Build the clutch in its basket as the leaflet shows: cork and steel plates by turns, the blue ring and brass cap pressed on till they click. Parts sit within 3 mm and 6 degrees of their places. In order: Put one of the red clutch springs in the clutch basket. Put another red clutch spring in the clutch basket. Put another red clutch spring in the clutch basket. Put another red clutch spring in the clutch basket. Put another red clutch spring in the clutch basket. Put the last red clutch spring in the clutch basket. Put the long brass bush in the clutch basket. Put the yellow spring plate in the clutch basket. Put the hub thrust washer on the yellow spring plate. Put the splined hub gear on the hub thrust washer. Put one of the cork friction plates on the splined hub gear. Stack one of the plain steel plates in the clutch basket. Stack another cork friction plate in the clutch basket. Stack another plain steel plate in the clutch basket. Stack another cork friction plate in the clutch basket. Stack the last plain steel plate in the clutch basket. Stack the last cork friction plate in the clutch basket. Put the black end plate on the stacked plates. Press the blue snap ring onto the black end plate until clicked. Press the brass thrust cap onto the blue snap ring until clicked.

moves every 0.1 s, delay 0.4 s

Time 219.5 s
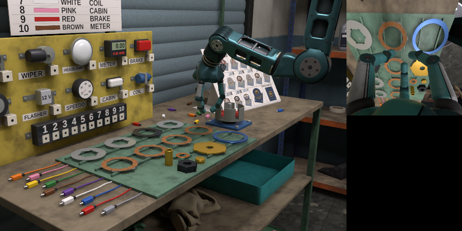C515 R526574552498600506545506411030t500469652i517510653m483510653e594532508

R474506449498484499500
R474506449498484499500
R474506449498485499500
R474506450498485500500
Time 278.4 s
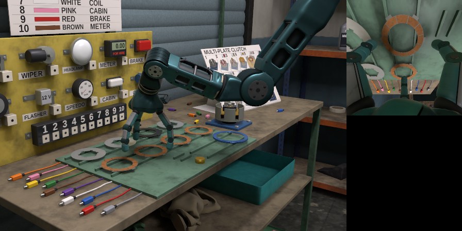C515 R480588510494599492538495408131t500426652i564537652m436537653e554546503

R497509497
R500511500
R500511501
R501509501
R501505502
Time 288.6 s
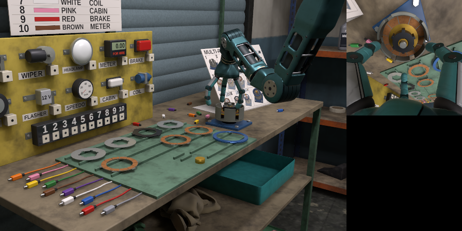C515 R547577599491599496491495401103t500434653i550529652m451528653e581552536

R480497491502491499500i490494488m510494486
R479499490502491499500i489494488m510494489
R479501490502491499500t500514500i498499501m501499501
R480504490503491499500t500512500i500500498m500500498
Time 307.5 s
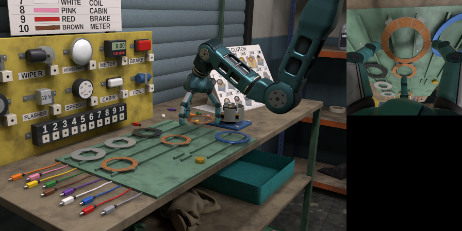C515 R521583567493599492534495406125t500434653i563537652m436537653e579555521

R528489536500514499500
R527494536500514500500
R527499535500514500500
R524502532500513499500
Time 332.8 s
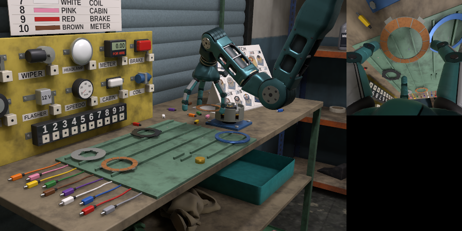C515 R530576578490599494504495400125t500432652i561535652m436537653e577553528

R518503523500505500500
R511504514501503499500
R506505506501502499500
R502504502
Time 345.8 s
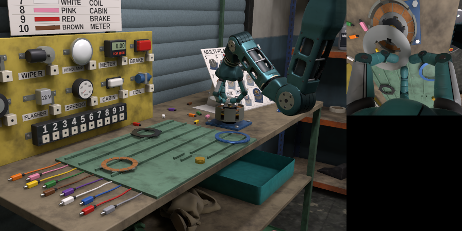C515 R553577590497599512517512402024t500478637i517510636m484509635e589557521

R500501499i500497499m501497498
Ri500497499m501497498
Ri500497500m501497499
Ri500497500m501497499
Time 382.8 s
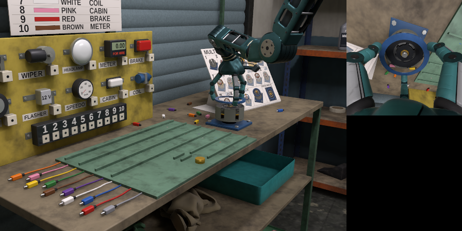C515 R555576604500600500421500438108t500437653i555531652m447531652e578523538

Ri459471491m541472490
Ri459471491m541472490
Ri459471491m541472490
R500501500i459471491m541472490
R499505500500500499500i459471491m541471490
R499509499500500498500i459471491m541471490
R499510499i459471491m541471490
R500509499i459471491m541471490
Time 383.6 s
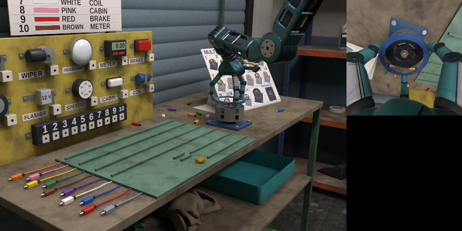C515 R555576604500600501421500438108t500437653i555531652m447531652e578523538

R500506500i459471491m541471490
R500504500i459471491m540471490
R500502500i459471491m540471490
Rt500532496i460470491m540471490
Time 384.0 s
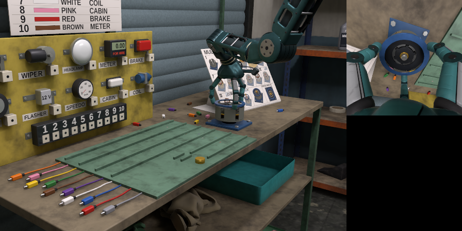C515 R555580603502600501421502438108t500437653i555531652m447531652e578522538

Ri460470491m540471490
Ri460470491m540471490
Ri460470491m540471490
Ri460470491m540471490
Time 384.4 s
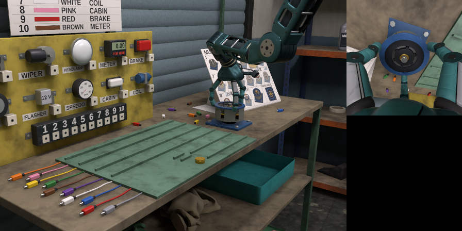C515 R555581603501600501421501438108t500437653i555532652m447531652e578522538

R500501500i460470491m540471490
R500503500i460470491m540471490
R500505500t500532496i460470491m540471490
R500508500i460470491m540471490
R499511500i460470491m540471490
R499512500i460470491m540471490
R499514500
hold
R499512500
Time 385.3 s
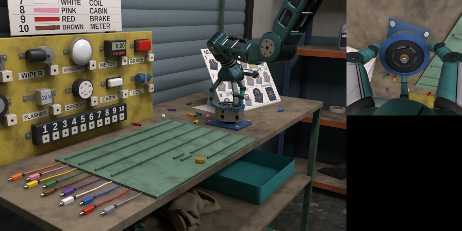C515 R555582604501600501421501438108t500438653i555532652m447531652e577522538

R499508500
R500503500
R500500500
R499497500
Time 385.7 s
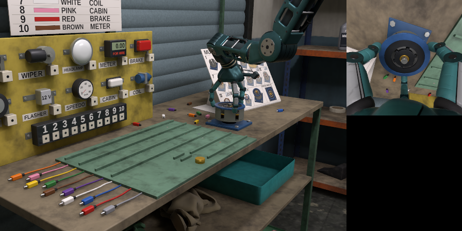C515 R555582604501600501421501438108t500437653i555532652m447531652e577522539

R499496500
hold
R500496500
R499495500
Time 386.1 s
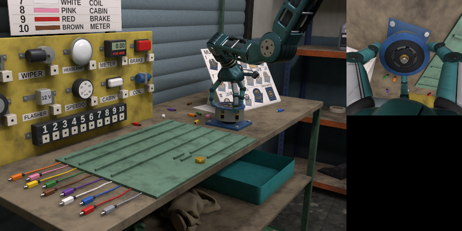C515 R555582604501600501421501438108t500437653i555532652m447531652e578523538

hold
hold
R500495500500501500500
hold
hold
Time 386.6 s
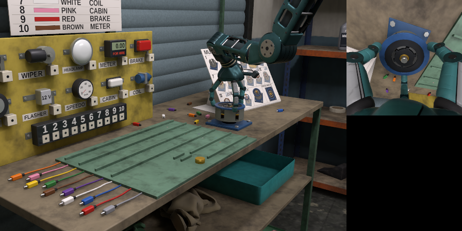C515 R555582603501600500421501438108t500437653i555532652m447531652e578523538

R499498500t500516500i477487499m523487498
R499499500t500499500i499500500m500500501
Ri501500500m499500500
Rt500499500i501500500m499501500
Rt500499500i501500500m499501500
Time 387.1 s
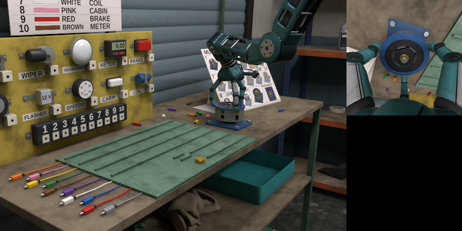C515 R555582604501600500421501439108t500437653i555532653m447531652e578523538

R500500499t500498500i501501500m498501500
R501495499t500492500i506504500m493504500
R501491499t500492500i509505500m493504500
R501491499t500495500i505503500
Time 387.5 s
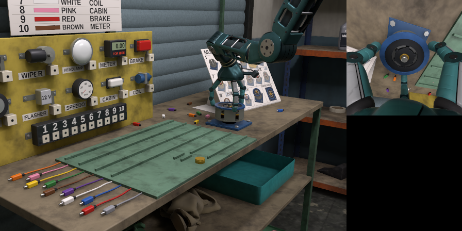C515 R555581604501600501421501439114t500434653i558533652m445532653e577522538

R500494500t500499500i500500499
R500497500t500501500i497498500
Ri498499500
hold
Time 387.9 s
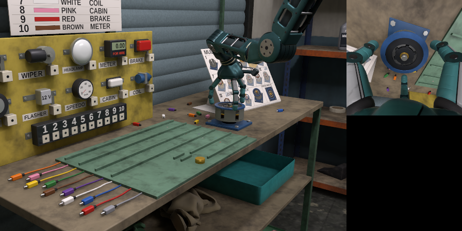C515 R555579604501600501421501439129t500427653i565537653m439535653e578522538

hold
R498496493500498500500t500505500i495497500m504498500
R495492485500495500500t500511500i490494500m509495500
R492489475500492500500t500511500i489494500m510494500
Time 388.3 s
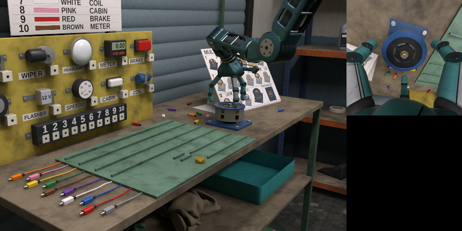C515 R555578604501600500421501439128t500427653i563536652m438536653e577522538

R489489467500490500500t500508500i489494500m510494500
R486492459500487500500t500505500i489494500m510494500
R484496453499485500500t500504500i489494500m510494500
R484500451499484500500t500506500i489494499m510494500
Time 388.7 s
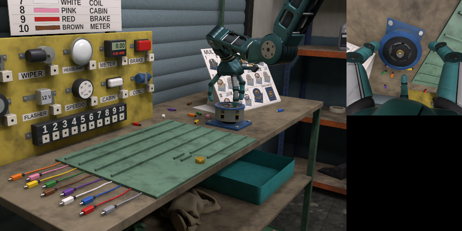C515 R553575598501600501425501434109t500437653i554531652m445532653e579524534

R484503452499484500500t500508500i490494494m510494496
R484506452499483501500t500509500i490494489m510494491
R483508451499482501500t500509500i489494486m510494487
R483510451499482500500t500512493i490494490m510494488
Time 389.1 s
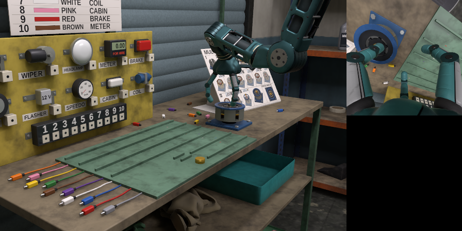C515 R547572582501600501437502422089t500442653i543525652m456526653e581528525

R483511451499482500500t500512489i497498495m508495493
R483512451499481501500t500511486i498499498m503498496
R483512451499481501500t500512490i498499500m502499499
R484513452499481501500t500508497i497498499m503498498
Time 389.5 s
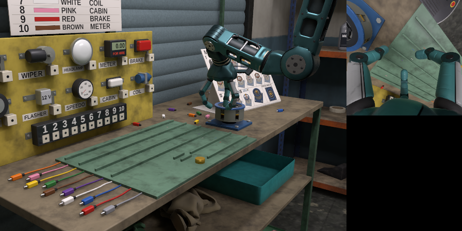C515 R540575562501600501458501409060t500453652i529517640m469518642e587531514

R484513452499481501500t500502504i491495495m510494495
R483514451499480500500t500494503i499500500m501500500
R482513451499480500500t500499497
R482513451499480500500t500502495
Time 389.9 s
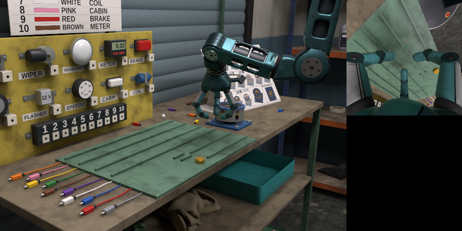C515 R533580540500600501488501401040t500471638i524514637m476514636e594532507

R483513452499481501500t500504497
R485512457499483501500
R487511463499486501500t500502500
R490510473499490500500
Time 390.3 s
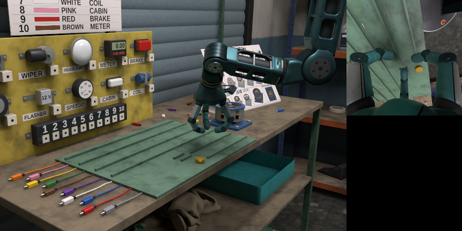C515 R526586519501600501516501401039t500470637i523513636m477513636e594532505

R494509483499494500500
R497506493499497500500
R499504498
hold
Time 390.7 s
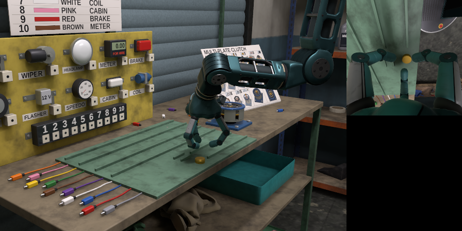C515 R520591504500600501536501407038t500472637i523514636m477514636e591532503

hold
hold
hold
hold
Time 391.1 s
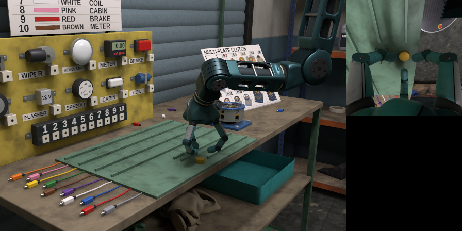C515 R520593502500600500539500408038t500473637i523514636m477514636e590531503

R499507500
R499514500
R500515500
R500513500
R500509500
R500506500
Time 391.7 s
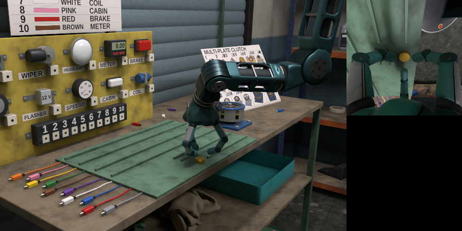C515 R519595502500600500539500408038t500473637i523514636m477514636e590531503

hold
hold
hold
Rt500505500i495497500m505497500
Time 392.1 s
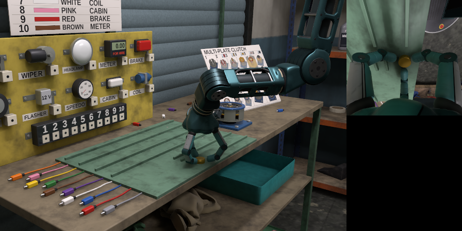C515 R519600502500600500538500408038t500473637i523514636m477514636e589531503

Rt500511500i490494500m509495500
Rt500511500i490494500m510494500
Rt500510500i494496500m509495500
Rt500499497i496498496m504498496
Rt500505493i488493489m512493489
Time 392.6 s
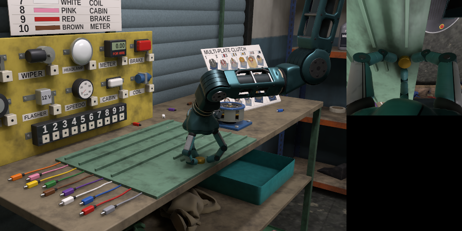C515 R519600502500600500538500408028t500478637i519511637m480511636e589531503

Rt500511489i481489483m518490483
Rt500509493i486492489m514492489
R500500500t500508495i487492491m513493491
hold
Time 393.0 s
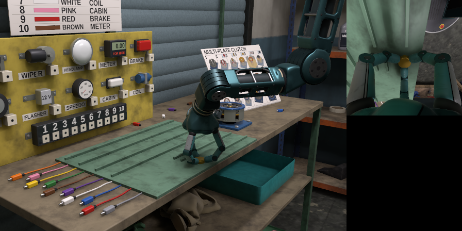C515 R520600502500600500538500408023t500480636i517510636m483510636e589531503

hold
R500496500
R500492501
R502490506500502500500
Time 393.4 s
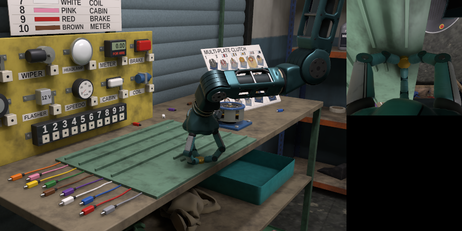C515 R520600502500600500539500408023t500480635i517510636m483510636e589531503

R505489514500504500500
R509489524500507500500
R511489533500510500500
R514489541500513500500
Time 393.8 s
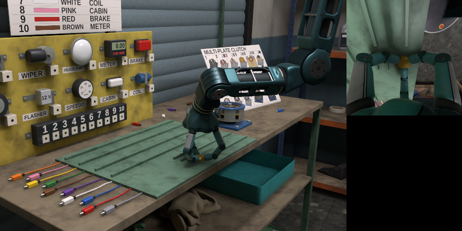C515 R520597503500600500538500407023t500480635i517510636m483510636e590531503

R516488546500515500500
R517488549500516500500t500509495i485491489m515491489
R517488549501517500500t500510494i483490487m517490487
R517489549501517500500t500512493i482489486m518489485
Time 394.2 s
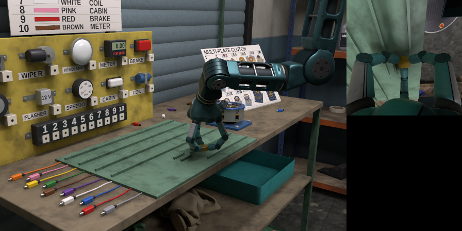C515 R524593515500600500525500403023t500480635i517510636m483510636e594532505

R517489549501516499500
R516489549501515499500
R516489549501516500500i482489485
R516489550501516500500
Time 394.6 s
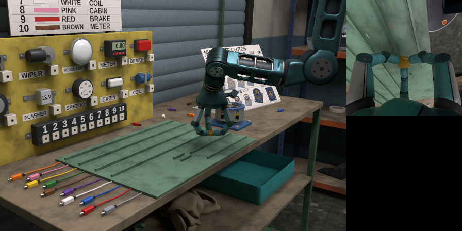C515 R531588535499600499501499400023t500480635i517510636m483510636e597532506

R516489550501515499500
R516489549501514499500
R516490549501514500500
R516491549501514500500
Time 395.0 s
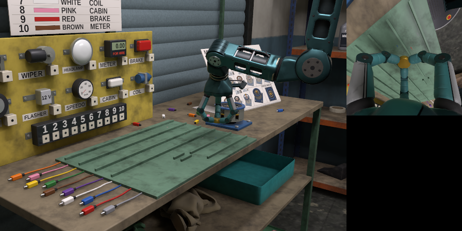C515 R538583556499600499479499402023t500480635i517510636m483510636e594532509

R517492549501513499500
R517494549501513499500
R516495548501512500500
R514497544501511500500
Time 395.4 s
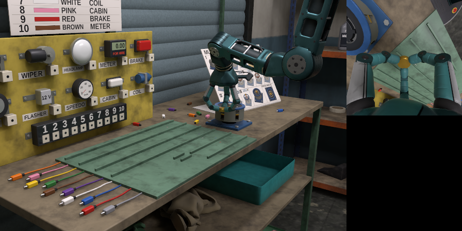C515 R545579576499600499460499408023t500480635i517510636m483510636e588530517

R513499538501509499500
R509502527501506499500
R506502516501504500500
R502502506
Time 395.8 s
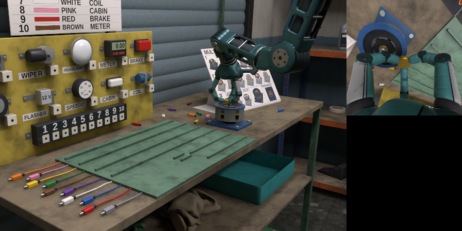C515 R552578595499600500445499417023t500480635i517510636m483510636e582527529

R501502502
hold
hold
Ri482488485m518489484
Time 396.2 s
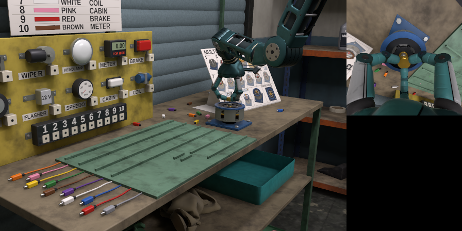C515 R555578603500600500439500421023t500480635i517510636m483510636e581525534

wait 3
Ri482488485m518488484
Ri482488485m518488484
Ri482488485m518488484
Ri482488485m518488484
R500501500i482488485m518488484
R500503500499500500500i482488485m518488484
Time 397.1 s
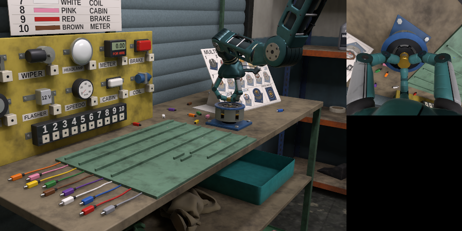C515 R555579603500600500439500421023t500480635i517510636m483510636e581525534

R500506499i482488485m518488484
R500508499t500511493i482488485m518488484
R500508499i482488485m518488484
R500506500i482488485m518488484
R500504500i482488485m518488484
R500502500i482488485m518488484
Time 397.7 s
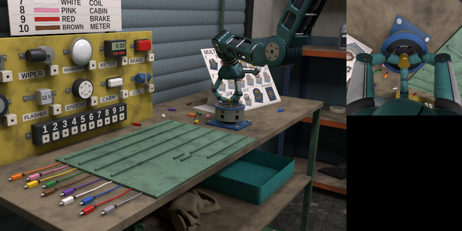C515 R555581603500600499439499421023t500480635i517510636m483510636e581525534

R500501500i482488485m518488483
Ri482488485m518488483
Ri482488486m518488484
Ri482488486m518488484
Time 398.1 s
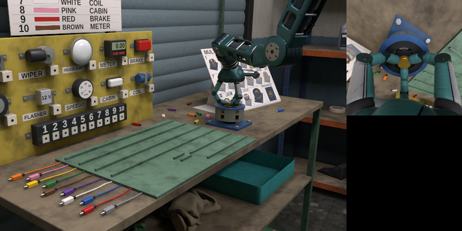C515 R555583603500600500439500421023t500480635i517510636m483510636e581525534

Ri482488486m518488484
Ri482488486m518488484
R500502500i482488486m518488484
R500504500i482488486m518488484
R500506500i482488486m518488484
R500508500i482488486m518488484
R500509500t500511494i483488486m518488484
R500509500i483488486m518488484
Ri483488486m518488484
Ri483488486m518488484
